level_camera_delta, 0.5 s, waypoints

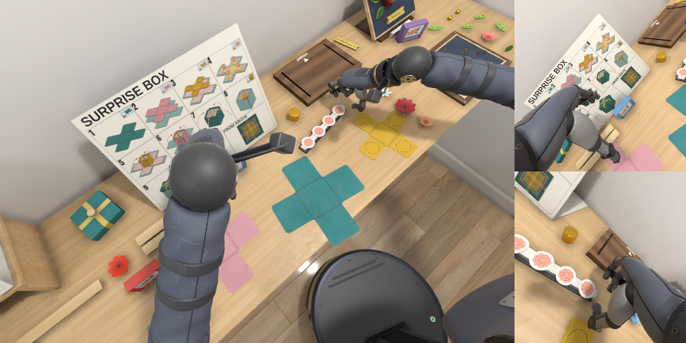R 224 614 496, 0 100 0, -73 0 68, 31, tips 16 15 107, 16 79 108, 6 44 75, -10 40 66, -21 39 60. L -96 437 208, 0 100 0, 36 0 -93, 96, tips 15 12 123, 21 -106 124, 4 -106 125, -13 -107 122, -28 -104 102. Base. Camera 653, -6 91 41, 100 6 0

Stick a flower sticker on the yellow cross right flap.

R487514487500500500499t500500500i500500500m500500500r500500500l500500500 L500500500
